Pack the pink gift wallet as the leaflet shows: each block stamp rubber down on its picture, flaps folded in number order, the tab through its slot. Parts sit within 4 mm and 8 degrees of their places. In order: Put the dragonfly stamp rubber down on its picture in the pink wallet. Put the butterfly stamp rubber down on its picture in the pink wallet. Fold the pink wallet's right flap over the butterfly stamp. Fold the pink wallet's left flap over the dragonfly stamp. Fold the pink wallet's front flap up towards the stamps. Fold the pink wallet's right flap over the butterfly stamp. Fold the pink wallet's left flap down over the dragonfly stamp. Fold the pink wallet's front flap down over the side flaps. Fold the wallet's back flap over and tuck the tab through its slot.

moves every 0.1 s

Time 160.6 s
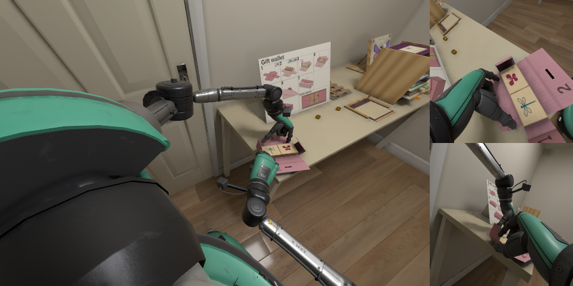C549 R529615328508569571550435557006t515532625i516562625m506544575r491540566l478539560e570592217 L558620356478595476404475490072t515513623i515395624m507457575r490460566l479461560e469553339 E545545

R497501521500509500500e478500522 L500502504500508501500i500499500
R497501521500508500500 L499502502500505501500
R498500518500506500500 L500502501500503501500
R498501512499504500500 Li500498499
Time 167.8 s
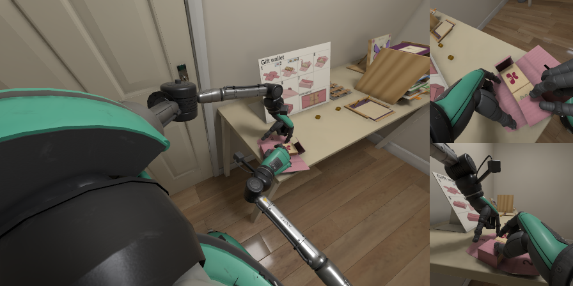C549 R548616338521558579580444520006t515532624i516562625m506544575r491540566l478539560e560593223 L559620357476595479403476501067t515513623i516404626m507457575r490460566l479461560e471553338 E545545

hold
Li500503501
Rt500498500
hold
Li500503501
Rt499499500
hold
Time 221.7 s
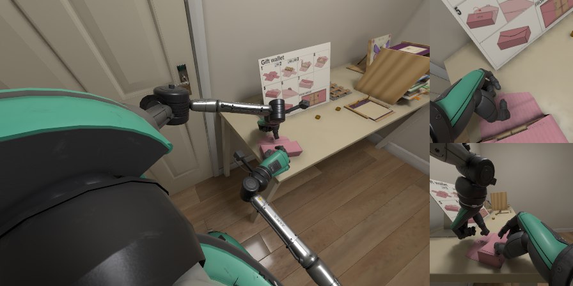C549 R548616338524554581586450508006t515532624i516562626m506544575r491540566l478539560e556595223 L558623369528596490514486402015t517475607i517432608m507457575r490460566l479461560e465556338 E545545

L499506505500490502500t500499500i500505500
Rt492492502 L499505504500492501500t500498500i500505500
L499504503500495501500t500498500
Lt500497500
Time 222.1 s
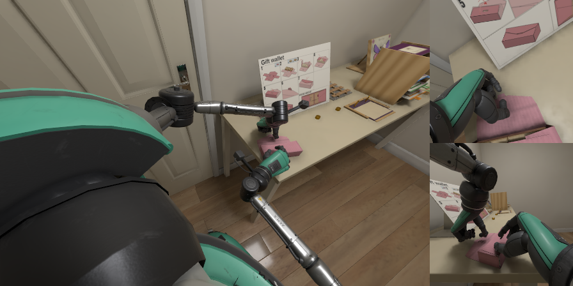C549 R548616338524554581586450508005t515532625i516562626m506544575r491540566l478539560e556595223 L558625371527596493524486404010t517472607i518437608m507457575r490460566l479461560e468557338 E545545

L500501501501499501500t500496500
Lt500499499i500502499m500500499l500500499
Rt493491500 L501500500500500500500t501497498i501504498m500500497r500500498l500499498
Lt500501500i500501500m499500500r499500500l501500500
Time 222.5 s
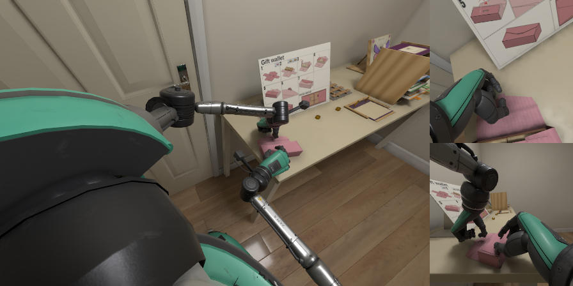C549 R548616338524554581586450508005t515532625i516562626m506544575r491540566l478539560e556595223 L558625371527596494525487404006t517469606i518439607m507457574r490460566l478461559e469558337 E545545

L500500500t500499501i500498501
Rt493491500 L500502501t500500501r500500501l500500501
L499505501499500500500
Rt493490501 L499508501498500499500
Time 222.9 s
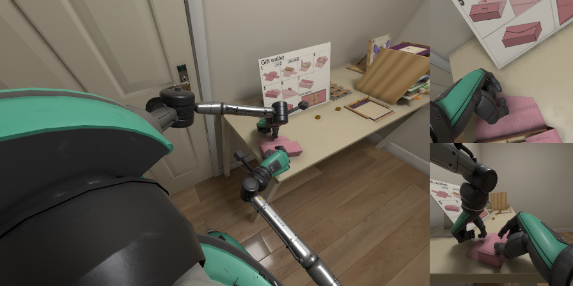C549 R548616338524554581586450508006t515532624i516562626m506544575r491540566l478539560e556595223 L558626371527596493524486404006t518468607i518437608m506457574r490460566l478461560e469558337 E545545

L499509501497500499500
L499508501
L500506501
L500505500499500500500
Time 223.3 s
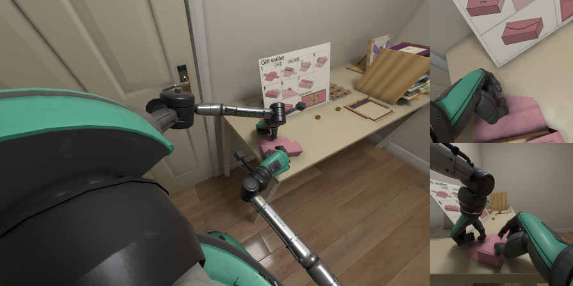C549 R548616338524554581586450508006t515531624i516562626m506544575r491540566l478539560e556595224 L558628372528596491524484404005t518468607i518439607m506457574r490460566l478461560e469559337 E545545

Li499499501
hold
hold
Rt493491501 L500504496i499498502
L500503493
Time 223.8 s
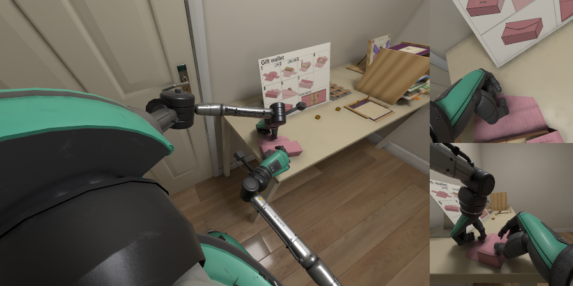C549 R548616338524554581586450508006t515531624i516562626m506544575r491540566l478539560e556595223 L558628371528596491524484404006t518468607i518438607m506457574r490460566l478461560e468559337 E545545

L500503493
L501503494500500500500
L501502496505499502500
L501501496511497504500e509500499
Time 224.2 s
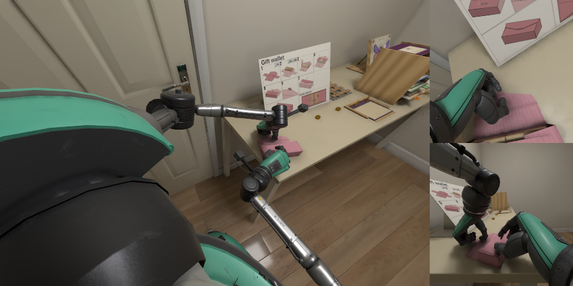C549 R548616338524554581586450508006t515532624i516562626m506544575r491540566l478539560e556595223 L558628370528596494525486404007t518468607i517436608m506457574r490460566l478461560e469559337 E545545

Rt494491501 L501500496513496504500
L501499497513497504500i500502500
L502499497510498503500i500503499
L501499497508498502500i500504499
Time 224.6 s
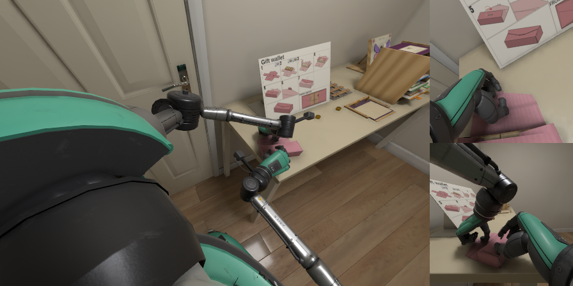C549 R548616338524554581586450508006t515532624i516562626m506544575r491540566l478539560e556595223 L558627369522597512530505405008t518469607i517434610m506457574r490460566l478461560e473559336 E545545

L501500497i501505498
L501500496
L501500496i501506497
L501500495i501506496
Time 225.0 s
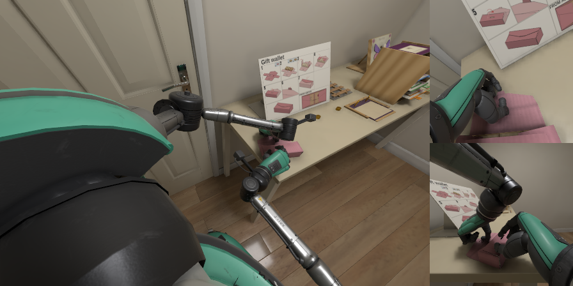C549 R548616337524554581586450508006t515532624i516562626m506544575r491540566l478539560e556595223 L558627369521597515531508405007t518469607i518435610m506457574r490460566l478461560e474560335 E545545

Rt495492501 Li501506496
L500501495i501507496
L500501495499501500500
L501502495498501500500
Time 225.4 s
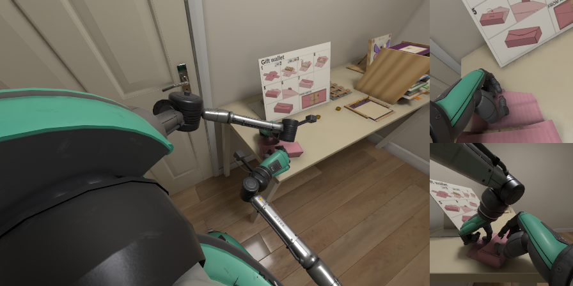C549 R548616338524554581586450508006t515532624i516562626m506544575r491540566l478539560e556595223 L558627367522597514530507405004t518468607i519441606m506457574r490460566l478461560e473560336 E545545

L501499498496501499500i500499501
L500499498494501498500i499497502
L499499498492502498500
L500500497491502498500
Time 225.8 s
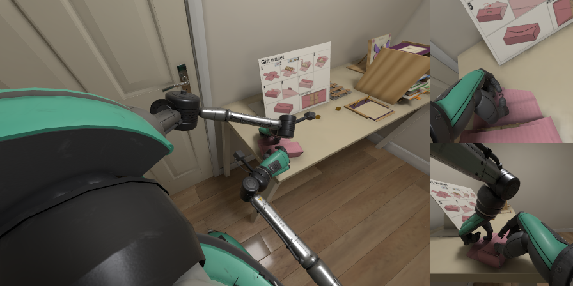C549 R548616337524554581586450508006t515532624i516562626m506544575r491540566l478539560e556595223 L558627366524597505528498404005t518468607i518439608m506457575r490460566l478461560e471560336 E545545

L500500498491502498500i500499500
L501500498493502498500i500499500
Rt495493501 L500499499496501498500
L500496499
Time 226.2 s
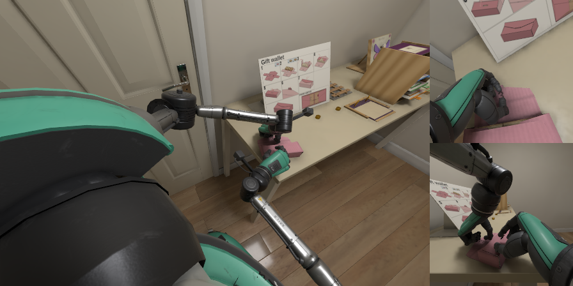C549 R548616337524554581586450509006t515532624i516562626m506544575r491540566l478539560e556595223 L558627365527596497526490404006t518468607i518438608m506457575r490460566l478461560e469559337 E545545

L500493501499500500500
L500492503t500502500i500498500
L497494504499503501500
L493498504499506502500t500503500i500498500
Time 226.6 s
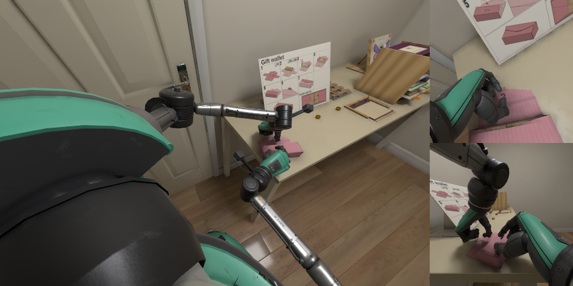C549 R548616337524554581586450509006t515532624i516562626m506544575r491540566l478539560e556595223 L557624365526596495523489403008t518470606i518436608m506457575r490460566l478461560e468558337 E545545

L490499505499508503500t499503500i499497500e490492504
L489500506499509504500
L491502505498509503500t499502500i499497500
L492505503498507503500t500502500
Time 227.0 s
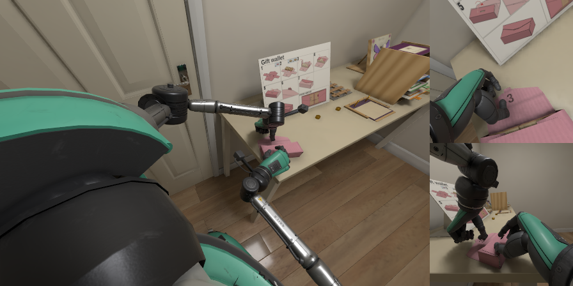C549 R548616338524554581586450509006t515532624i516562626m506544575r491540566l478539560e556595223 L554624367521597491513488402012t517472606i517433608m506457575r490460566l478461560e464556339 E545545

L495507501499505502500
Rt495493501 L498509500
L500510500
L500509500
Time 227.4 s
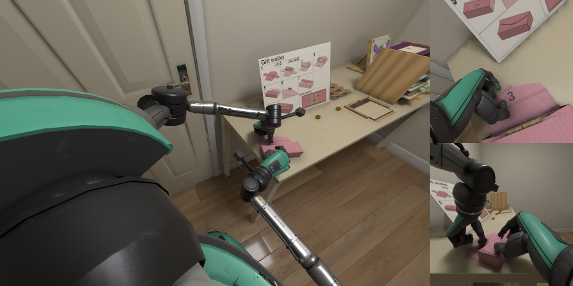C549 R548616338524554581586450509006t515532624i516562626m506544575r491540566l478539560e556595223 L552628367519598490509488401014t517474606i517432608m506457575r490460566l478461560e463556339 E545545

L500506500
Rt495494501
Li500500501
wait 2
L501499500499501500500
L502495501499502500500
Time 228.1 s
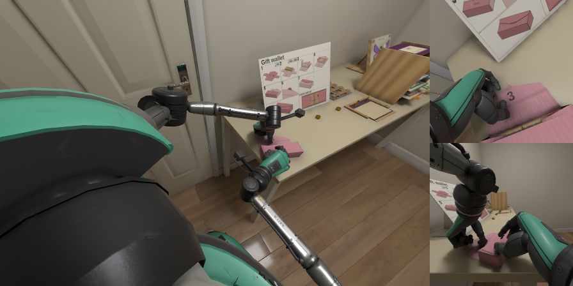C549 R548616338524554581586450509006t515532624i516562626m506544575r491540566l478539560e556595223 L552628367519598490509488401014t517474606i517433607m506457575r490460566l478461560e463557338 E545545

R502504501t495493501 L505493502t500497499i500502499m501500499r500500499l501500499
L507494504500498499500t500497500i500503500m501500500r499500500l501500500
L509498506501493497500t500499500i500501500r499500500
L511501508502489496500t500497499i500503499m500500498r500500499l500500499
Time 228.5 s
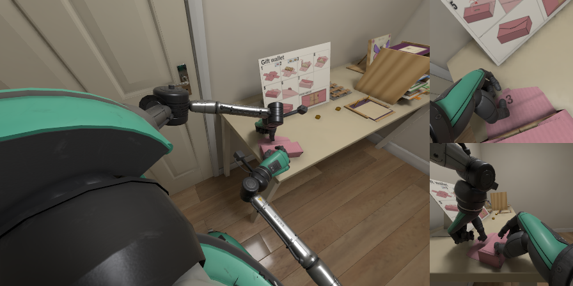C549 R548616338524554581586450509006t515532624i516562626m506544575r491540566l478539560e556595223 L555626369521597490511488401011t517471606i517435608m507457574r490460566l479461559e465556338 E545545

L509503506502489496500t500497500i500503500m500499500r501500500l500501500
L507503504502492497500t500499499i500502499l500501500
L504505502501495498500t501500501i500501501m500500501r500500501l500500501
L503506500t501500500i500501500
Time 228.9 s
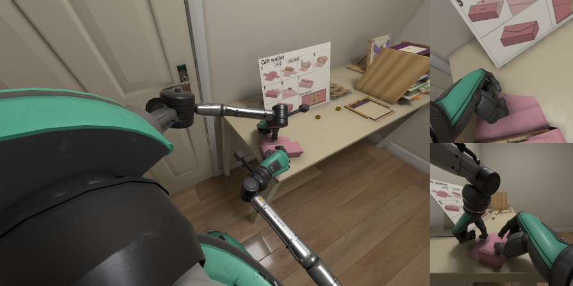C549 R548616338523554581586450509006t515532624i516562626m506544575r491540566l478539560e556595223 L558627370526596495523489403008t517470606i518437607m507456574r490460566l479461559e469558337 E545545

L502505498501499500500t501497499i501504499m500500498r500500498l500499499
Rt495492501 L501502497502499500500t500499500i500501500m499500500r500499500l501500500
L501501496503499501500t500497499i500503499m500500499r500500499l501500499
L500501497503499501500t499501501i499499501m500500502r500500501l500500501
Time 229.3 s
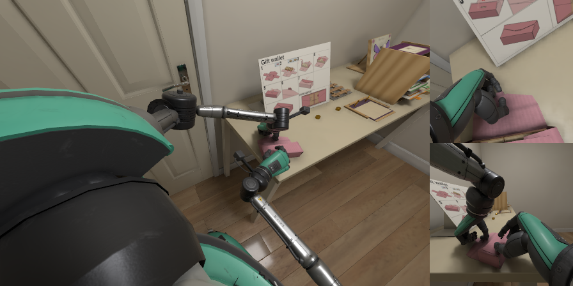C549 R548616338523554581586450509006t515532624i516562626m506544575r491540566l478539560e556595223 L558628369526597498524492403005t518468606i518438607m506457573r490460565l479461559e470559337 E545545

L501501497504499501500i500499501m500500501
L501501496504499501500t500501501
L501501496504500502500
L501501496504500501500e504498500
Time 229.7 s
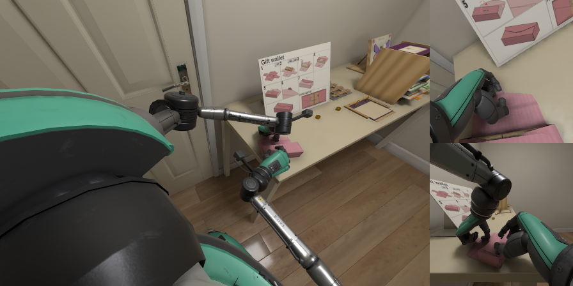C549 R548616338524554581586450509006t515532624i516562626m506544575r491540566l478539560e556595223 L558628369525597503526497403007t517468606i518436608m506457574r490460566l478461560e471560336 E545545

L501501496503499501500
L501501496503499501500
L501502496503499501500i500503499
L501502496504499501500i500504499
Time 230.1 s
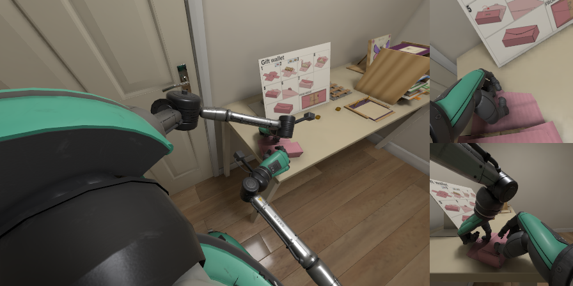C549 R548616338524554581586450509006t515532624i516562626m506544575r491540566l478539560e556595223 L559628368523597509527503404008t518468606i518435608m506457574r490460566l478461560e472559336 E545545

L501502496504499502500i500505499
L501502495503500502500
L501502495501500501500i500506499
L501502496498500500500
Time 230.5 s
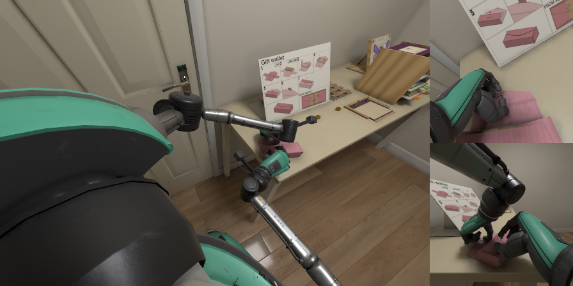C549 R548616338524554581586450509006t515532624i516562626m506544575r491540566l478539560e556595223 L559628367521597514528508404007t518468606i518437608m506457574r490460566l478461560e474560336 E545545

L501500497496501499500
Rt494491501 L500499498494502498500i500502499
L499500498492502498500
L500500498491502498500
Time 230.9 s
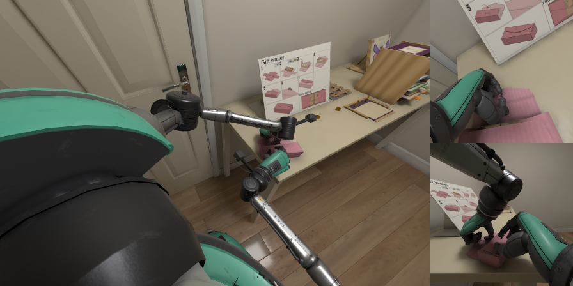C549 R548616338524554581586450509006t515532624i516562626m506544575r491540566l478539560e556595223 L559628365524597506526500403005t518468606i518440607m506457574r490460566l478461560e472560336 E545545

L500500498491502498500i500499500
L500499498493502498500i499499500
L500498499496501498500i499498500
L500496500498500499500
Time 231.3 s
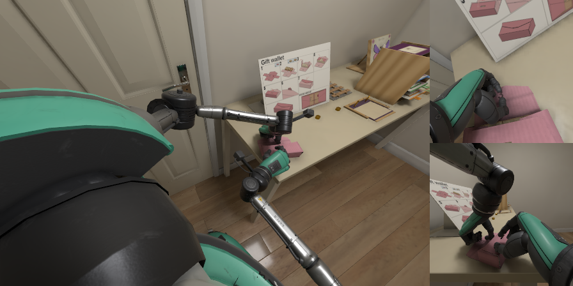C549 R548616338524554581586450509006t515532624i516562626m506544575r491540566l478539560e556595223 L559627364526596496523490403005t518468606i518439607m506457574r490460566l478461560e469559337 E545545

L500493501i499498501
L500492503t500502500i499497501
L497494504500503501500
Rt494492501 L494497505499506503500t500503500i500498500
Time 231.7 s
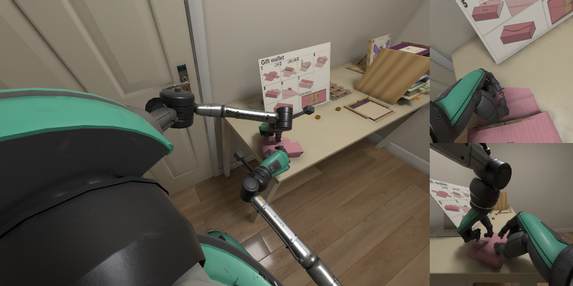C549 R548616338524554581586450509006t515532624i516562626m506544575r491540566l478539560e556595223 L558624364526596495522489403008t518469606i518436608m506457574r490460566l478461560e468558338 E545545

R501504500 L491499506498508504500t500503500i500497500
L489500507498509504500
L490502505499509503500t499503500i499497500
L492505503499507502500
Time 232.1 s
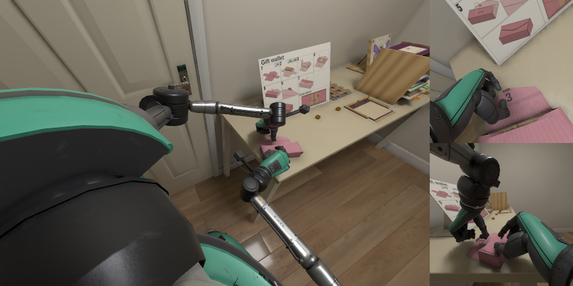C549 R548616338524554581586450508006t515532624i516562626m506544575r491540566l478539560e556595223 L554624367521597491511488401012t518472606i517433608m506457574r490460566l478461560e464556338 E545545

L496508501499505501500i500499500
L498509501499503501500
L500509500
L500508499e503500500
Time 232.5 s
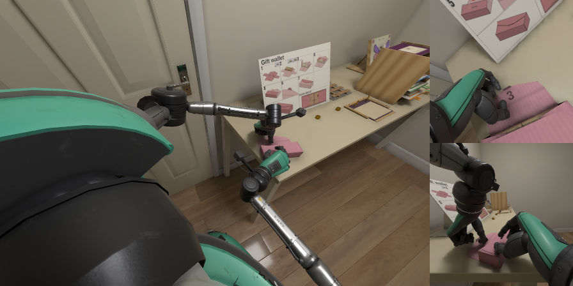C549 R548616338524554581586450508006t515532624i516562626m506544575r491540566l478539560e556595223 L553627367519598489506487401014t517474606i517432608m506457574r490460566l478461560e463557338 E545545

hold
L500503500
hold
hold
L499503497i499500501
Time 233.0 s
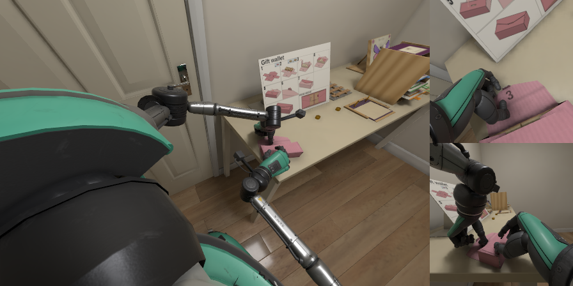C549 R548616338524554581586450508006t515532624i516562626m506544575r491540566l478539560e556595223 L553628367519598489506488401014t517474606i518433607m506457574r490460566l478461560e463557339 E545545

L499503495
L499503494
L500503495
L500500496
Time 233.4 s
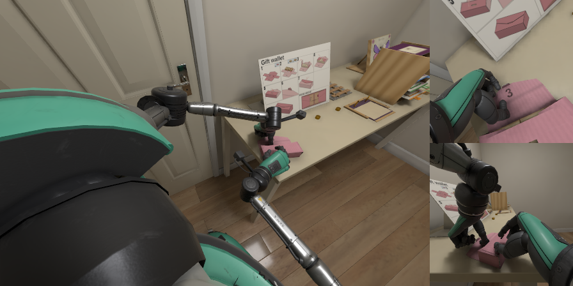C549 R548616338524554581586450508006t515532624i516562626m506544575r491540566l478539560e556595223 L553628365519598489506488401014t517474606i517432608m506457574r490460566l478461560e463557338 E545545

L500497497
L500492498
Rt494491502 L500488498
L501486496i500504499
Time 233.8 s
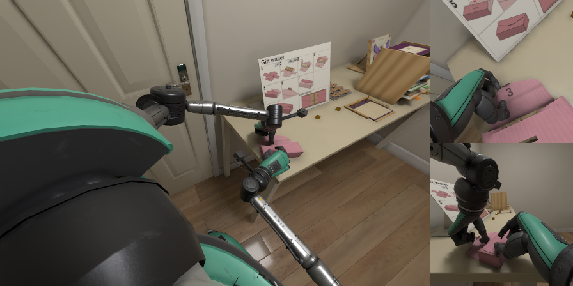C549 R548616337524554581586450509006t515532624i516562626m506544575r491540566l478539560e556595223 L553625364519598489506488401015t517474606i517430609m506457574r490460566l478461560e462556339 E545545

L501486495
L501485493i500505498
L501485491i501505498
L502487490i501506497
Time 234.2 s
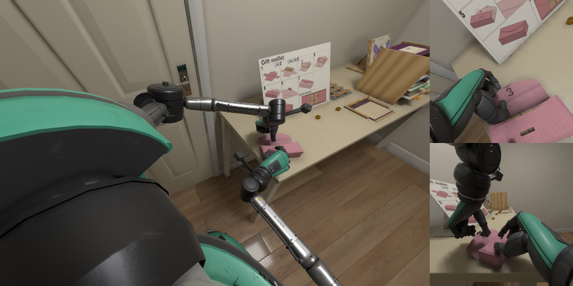C549 R548616337524554581586450509005t515532625i516562626m506544575r491540566l478539560e556595223 L553620363519598489506488401016t517474606i517430609m506457574r490460566l478461560e461554339 E545545

L502489490
Rt495490501 L502491489
L502492490
Rt495489501 L501492498
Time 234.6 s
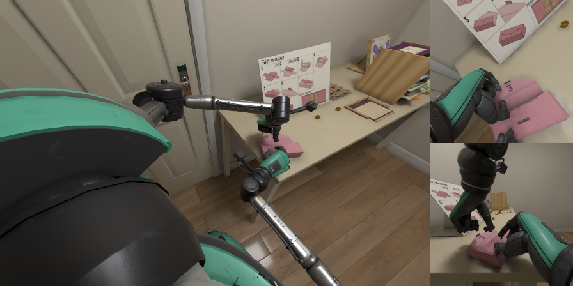C549 R548616337524554581586450508005t516532625i516562626m506544575r491540566l478539560e556595223 L553615358519598489506488401013t517474606i518435606m506457574r490460566l478461560e461553340 E545545

L500492509i500498501e501493502
L499497516499501503500
L500504517498503506500
L500512515495506510500
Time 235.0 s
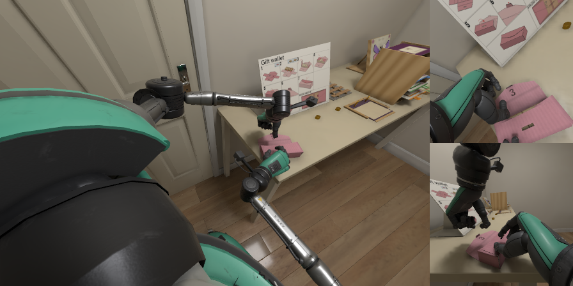C549 R548616338524554581586450508006t516532624i516562626m506544575r491540566l478539560e556595223 L553613362516598488505487401014t517474606i518434607m506457574r490460566l478461560e463551340 E545545

L500516513494509514500
L500518508493510516500
Rt494489501 L501519504494510515500
L501517502495508512500
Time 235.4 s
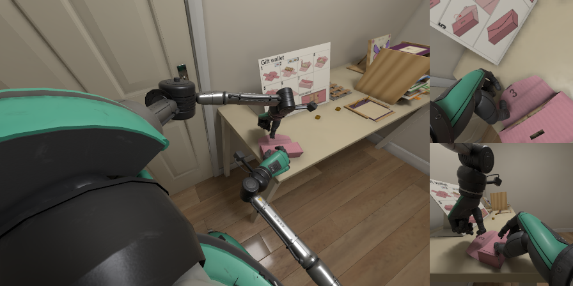C549 R548616337524554581586450508006t516532624i516562626m506544575r491540566l478539560e556595223 L552619366495598478497478402014t517474606i518433607m506457574r490460566l478461560e471552339 E545545

L501515500497506508500
L500510497499503504500
L500507494
L501503495500500500500
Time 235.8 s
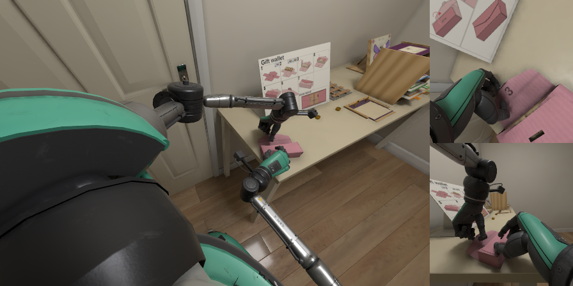C549 R548616338524554581586450508006t516532624i516562626m506544575r491540566l478539560e556595223 L552625364484596476492474404014t517474606i518433608m506457574r490460566l478461560e475554337 E545545

Rt494490501 L501502498
Li500501500
Li500502500
hold
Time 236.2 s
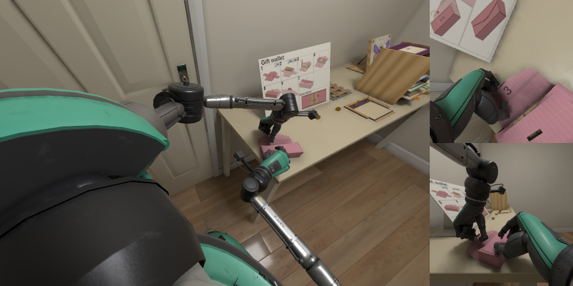C549 R548616337524554581586450508006t516532624i516562626m506544575r491540566l478539560e556595223 L552625364484596475492474404015t517474606i517431608m506457574r490460566l478461560e476554337 E545545

L500501502
L499502506
L499503507
L499505503
